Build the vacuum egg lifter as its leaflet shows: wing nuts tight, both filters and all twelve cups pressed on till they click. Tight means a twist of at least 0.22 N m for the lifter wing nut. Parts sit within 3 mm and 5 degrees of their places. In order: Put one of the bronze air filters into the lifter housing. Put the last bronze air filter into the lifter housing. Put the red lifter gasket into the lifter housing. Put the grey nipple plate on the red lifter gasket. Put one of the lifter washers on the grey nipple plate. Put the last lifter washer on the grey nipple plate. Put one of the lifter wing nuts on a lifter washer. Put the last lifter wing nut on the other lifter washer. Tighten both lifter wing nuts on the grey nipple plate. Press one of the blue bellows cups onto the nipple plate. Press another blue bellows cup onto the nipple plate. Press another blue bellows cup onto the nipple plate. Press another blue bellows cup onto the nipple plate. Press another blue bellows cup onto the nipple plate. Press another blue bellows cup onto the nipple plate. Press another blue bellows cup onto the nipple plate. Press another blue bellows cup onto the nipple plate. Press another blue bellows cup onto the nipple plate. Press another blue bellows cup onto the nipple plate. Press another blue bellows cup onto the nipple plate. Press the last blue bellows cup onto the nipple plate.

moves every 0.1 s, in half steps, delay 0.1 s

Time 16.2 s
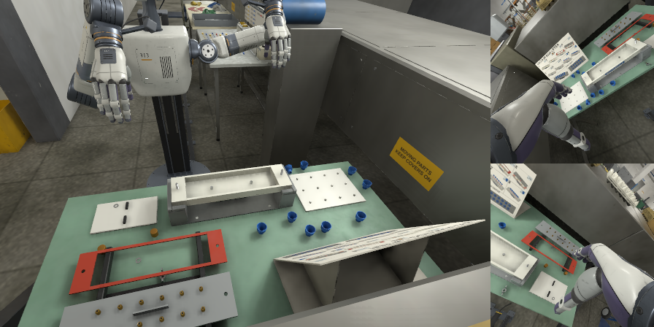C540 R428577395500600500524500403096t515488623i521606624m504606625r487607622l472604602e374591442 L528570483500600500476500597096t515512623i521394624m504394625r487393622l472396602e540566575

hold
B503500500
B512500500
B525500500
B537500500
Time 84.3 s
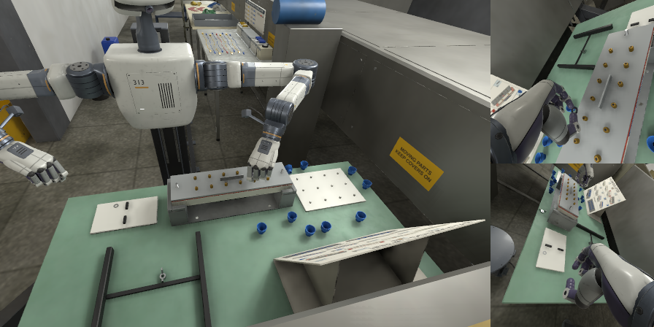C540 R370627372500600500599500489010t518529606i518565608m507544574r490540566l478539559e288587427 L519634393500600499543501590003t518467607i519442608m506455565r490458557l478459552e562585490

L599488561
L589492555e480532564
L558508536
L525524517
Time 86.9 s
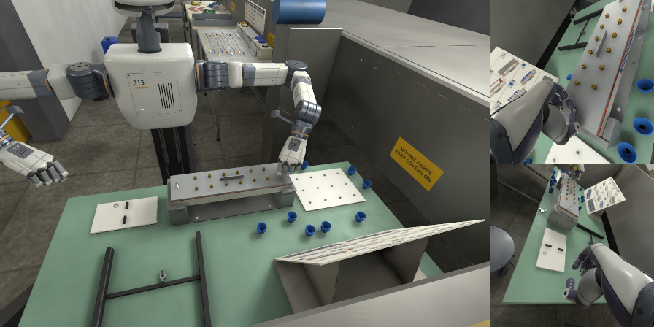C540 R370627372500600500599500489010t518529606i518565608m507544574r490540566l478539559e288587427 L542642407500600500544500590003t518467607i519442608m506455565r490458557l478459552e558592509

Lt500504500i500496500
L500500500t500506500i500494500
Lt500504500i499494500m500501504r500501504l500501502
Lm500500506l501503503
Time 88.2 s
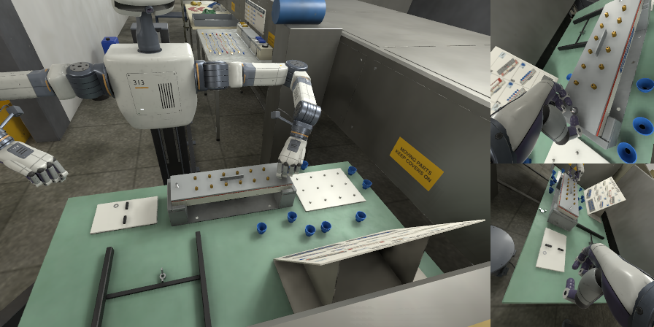C540 R370627372500600500599500489010t518529606i518565608m507544574r490540566l478539559e288587427 L542643407500600500544500590011t518472607i518435608m507456574r490459565l478461559e558592509

L489458498
L470440495
L438442490
L408466487
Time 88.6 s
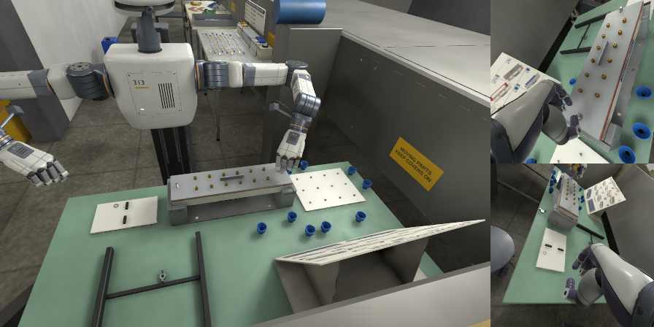C540 R370627372500600500599500489010t518529606i518565608m507544574r490540566l478539559e288587427 L540636406500600500544500590011t518472607i518435608m507456574r490460566l478461559e558592508

L387492484
L383504483
L378504482
L380504481
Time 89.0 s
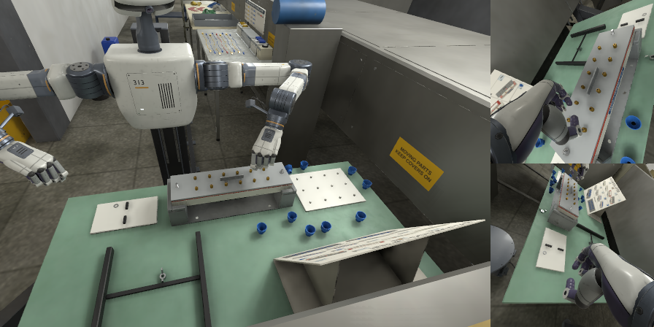C540 R370627372500600500599500489010t518529606i518565608m507544574r490540566l478539559e288587427 L517632403500600500544500590011t518472607i518435608m507456574r490460566l478461559e561588501

L380504481e509462407
L381504483e501452393
L381504483
L381506483
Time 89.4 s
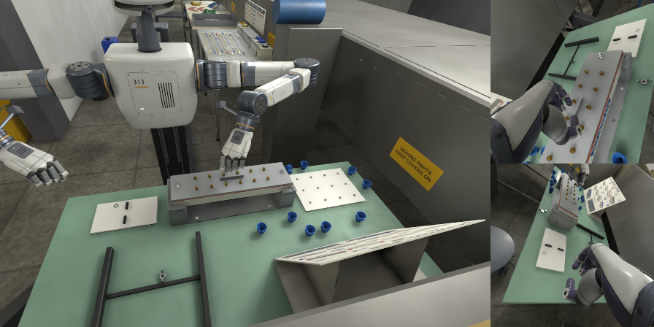C540 R370627372500600500599500489010t518529606i518565608m507544574r490540566l478539559e288587427 L493633399500600500544500590011t518472607i518435608m507456574r490460566l478461559e562581482

L380504481
L380504481
L379504483e441466354
L381504483e426470359
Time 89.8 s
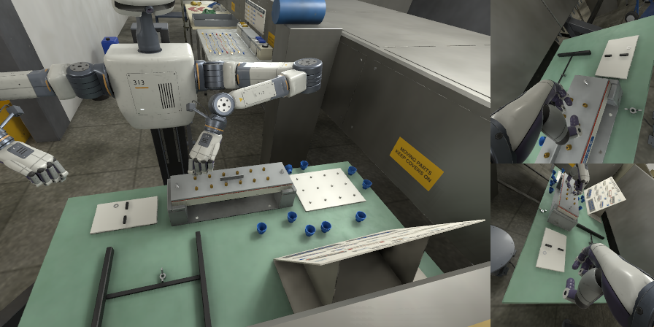C540 R370627372500600500599500489010t518529606i518565608m507544574r490540566l478539559e288587427 L469634396500600500544500590011t518472607i518435608m507456574r490460566l478461559e557573455

L381504483e415478366
L380504481e402488373
L380504481e395492385
L380504481e385494398
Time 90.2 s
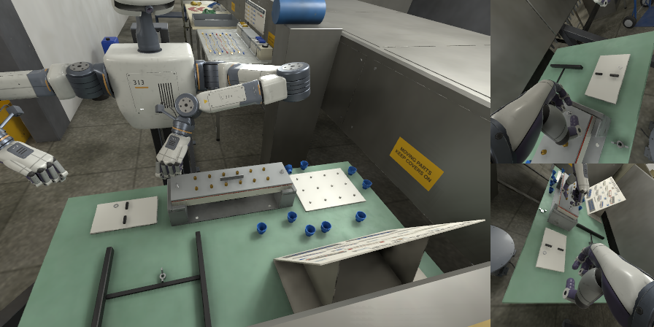C540 R370627372500600500599500489010t518529606i518565608m507544574r490540566l478539559e288587427 L446634392500600500544500590011t518472607i518435608m507456574r490460566l478461559e541568428

L381504483e385498412
L381504483e384500425
L383510483e382506435
L385518482e382514446
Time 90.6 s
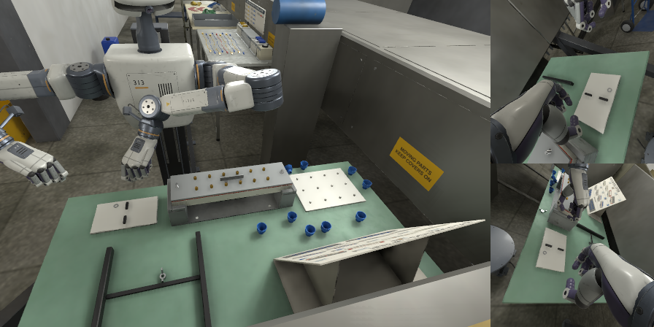C540 R370627372500600500599500489010t518529606i518565608m507544574r490540566l478539559e288587427 L425635389500600501544499590011t518472607i518435608m507456574r490460566l478461559e518568409

L393538484498502500500e387532455
L407562487e401546464
L432584489e428564474
L459596493e461602483
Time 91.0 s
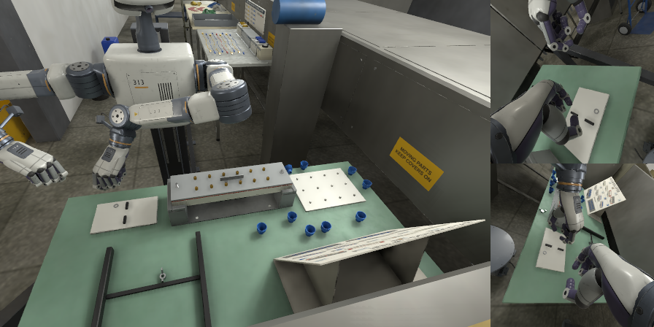C540 R370627372500600500599500489010t518529606i518565608m507544574r490540566l478539559e288587427 L404642386501600500544500590011t518472607i518435608m507456574r490460566l478461559e496573400

Re500500500 L483588496e488618493
L496566499e500596500
L500540500
hold
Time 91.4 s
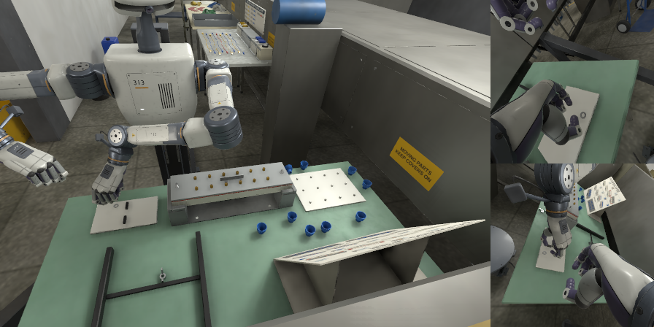C540 R371627372500600500599500489010t518529606i518565608m507544574r490540566l478539559e288587427 L398660385500600500544500590011t518472607i518435608m507456574r490460566l478461559e490592398

hold
hold
hold
L502514500
L502528500502498500500
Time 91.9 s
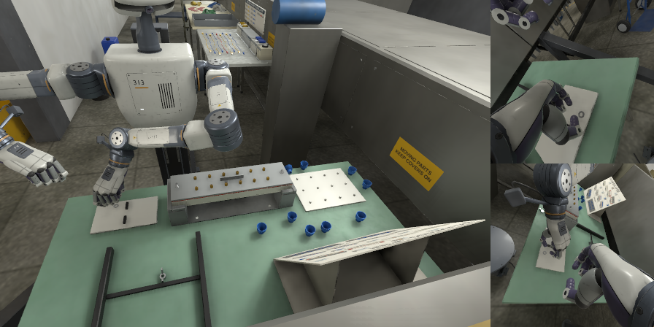C540 R370627372500600500599500489010t518529606i518565608m507544574r490540566l478539559e288587427 L398661385500600500544500590011t518472607i518435608m507456574r490460566l478461559e491594398

L502540500
L500538500e503540505
L502532500e504544507
L502520500e506536507
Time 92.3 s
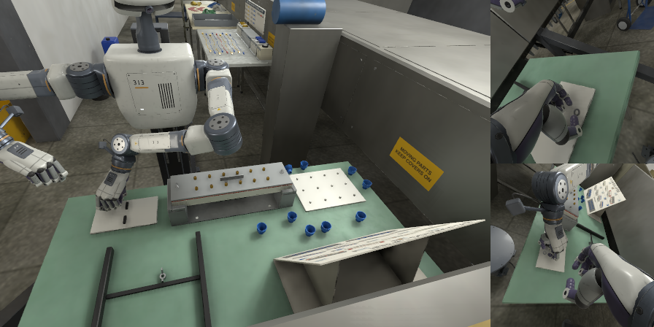C540 R370627372500600500599500489010t518529606i518565608m507544574r490540566l478539559e288587427 L398667385500600501544499590011t518472607i518435608m507456574r490460566l478461559e490599398

Le505522505
hold
hold
Lt500495500i500504501
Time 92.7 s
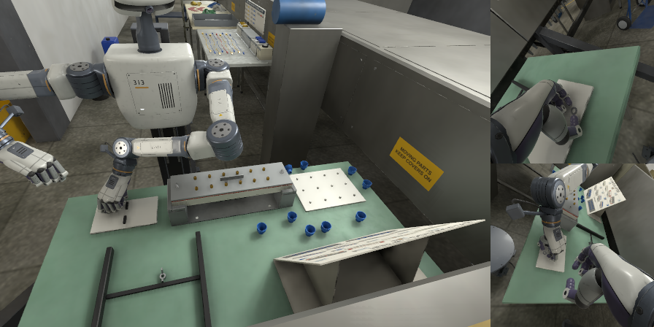C540 R370627372500600500599500489010t518529606i518565608m507544574r490540566l478539559e288587427 L398670384500600500544499590011t518472607i518435607m507456574r490460566l478461559e491604399

hold
Li500505501
Lt500498500i501505500
Lt500498500i501505500
